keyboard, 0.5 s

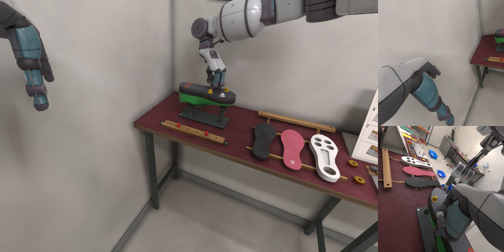R 128 339 792, 0 100 0, 35 0 -94, 5, tips 24 38 133, 27 73 135, 9 54 93. L -292 161 351, 0 100 0, 51 0 -86, 119, tips 21 13 152, 30 -130 154, 6 -130 154. Base. Camera 497, 2 58 82, 100 -4 0

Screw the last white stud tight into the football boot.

R> a1 w4 e61 x5 thumb 1 5 -2 index 1 -5 -2 middle 0 0 -6
